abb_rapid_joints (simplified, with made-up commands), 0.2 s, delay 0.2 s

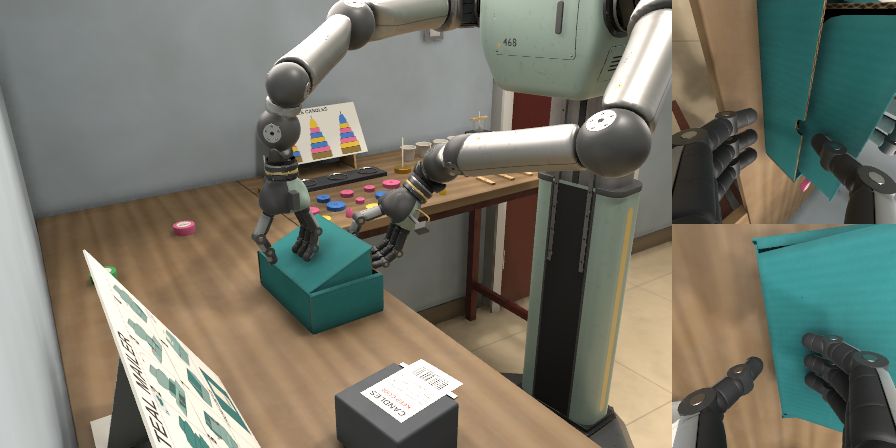R joints 88 3 -115 42 -70 17 -41, 676 -99 112, 2 1 -100, -99 11 -2, 41, tips 0 -31 145, 23 26 146, 0 28 146, -23 28 146. L joints 58 20 -99 105 -19 -66 -67, 513 -85 78, 66 -29 -70, 71 -9 70, 54, tips 0 37 145, 23 -35 146, 0 -35 147, -23 -35 146. Torso joints 831. Base. Camera 1156 790 566, -51 -77 -37, -82 57 -5
T_ROB_R: MoveAbsJ [88.0,2.9,-115.0,42.2,-69.6,16.6,-40.6], v10, fine, tool0;
T_ROB_R: g_MoveTo 40.7;
T_ROB_R: Set_thumb [0.0,-30.6,144.9];
T_ROB_R: Set_index [23.0,26.4,146.0];
T_ROB_R: Set_middle [0.0,27.8,145.9];
T_ROB_R: Set_ring [-23.0,28.1,146.3];
T_ROB_L: MoveAbsJ [57.5,19.9,-99.4,105.3,-18.7,-65.6,-66.6], v10, fine, tool0;
T_ROB_L: g_MoveTo 54.1;
T_ROB_L: Set_thumb [0.0,37.0,144.8];
T_ROB_L: Set_index [23.0,-34.9,146.5];
T_ROB_L: Set_middle [0.0,-34.8,146.7];
T_ROB_L: Set_ring [-23.0,-35.2,146.4];
Set_torso [831.0];
Set_base [0.0,0.0,0.0];

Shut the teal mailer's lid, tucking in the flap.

T_ROB_R: MoveAbsJ [87.5,3.3,-114.8,42.8,-69.1,16.0,-40.1], v20, fine, tool0;
T_ROB_R: g_MoveTo 45.7;
T_ROB_R: Set_thumb [0.0,-30.3,144.8];
T_ROB_R: Set_index [23.0,37.5,148.0];
T_ROB_R: Set_middle [0.0,32.8,147.9];
T_ROB_R: Set_ring [-23.0,30.8,146.6];
T_ROB_L: MoveAbsJ [57.4,20.0,-98.9,105.4,-19.1,-65.8,-66.5], v10, fine, tool0;
T_ROB_L: g_MoveTo 59.2;
T_ROB_L: Set_thumb [0.0,41.9,144.8];
T_ROB_L: Set_index [23.0,-35.3,146.5];
T_ROB_L: Set_middle [0.0,-35.2,146.8];
T_ROB_L: Set_ring [-23.0,-35.1,146.4];
